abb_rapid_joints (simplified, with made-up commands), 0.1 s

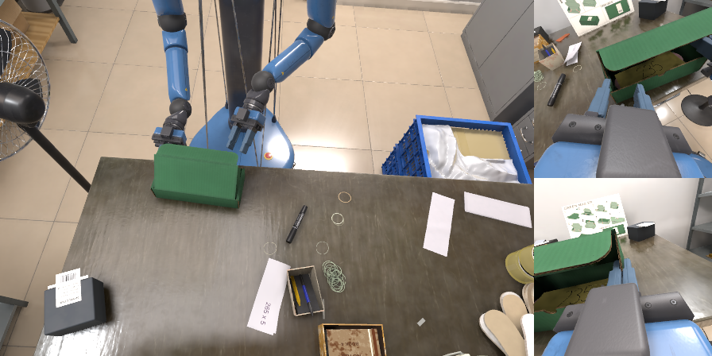R joints -11 -20 91 -138 -25 141, 497 -197 84, 100 -9 1, -9 -100 -2, 6. L joints -35 -26 117 -33 -30 14, 432 38 114, 87 -29 -39, -43 -83 -35, 44. Torso joints 659. Base. Camera 996 129 973, -47 1 -88, -6 100 5
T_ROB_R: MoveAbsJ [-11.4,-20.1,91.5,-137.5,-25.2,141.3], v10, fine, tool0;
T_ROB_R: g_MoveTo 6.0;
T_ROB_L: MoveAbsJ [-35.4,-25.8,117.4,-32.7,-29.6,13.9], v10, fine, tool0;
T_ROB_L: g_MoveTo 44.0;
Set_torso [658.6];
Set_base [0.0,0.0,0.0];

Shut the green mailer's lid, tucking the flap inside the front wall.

T_ROB_R: MoveAbsJ [-11.4,-20.0,91.3,-137.4,-25.1,141.3], v20, fine, tool0;
T_ROB_R: g_MoveTo 0.1;
T_ROB_L: MoveAbsJ [-34.4,-26.0,121.6,-20.2,-36.2,-3.7], v500, fine, tool0;
Set_base [0.1,0.0,0.0];
